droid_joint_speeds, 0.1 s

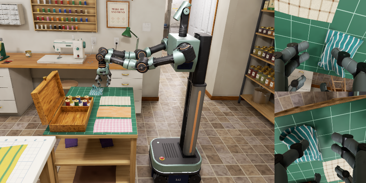R joints 64 -16 38 -2 -103 -157, 663 -51 947, -3 9 -100, -99 14 4, 41, tips 0 -30 145, 12 28 147, -12 28 146. L joints 64 -16 38 -2 -104 -157, 662 53 947, -3 -8 -100, 99 16 -4, 41, tips 0 29 146, 12 -28 146, -12 -28 147. Torso joints 699. Base. Camera 516 1661 1582, -7 -92 -40, -100 6 3

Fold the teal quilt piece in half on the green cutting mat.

[0.12, 0.02, -0.27, 0.05, 0.13, 0.01, 0.68, 0.000, 0.000, 0.000, 0.000, 0.000, 0.000, 0.000, 0.000, 0.000, 0.12, 0.02, -0.26, 0.05, 0.13, 0.01, 0.68, 0.000, 0.000, 0.000, 0.000, 0.000, 0.000, 0.000, 0.000, 0.000, 0.000, 0.047, 0.000, 0.00]
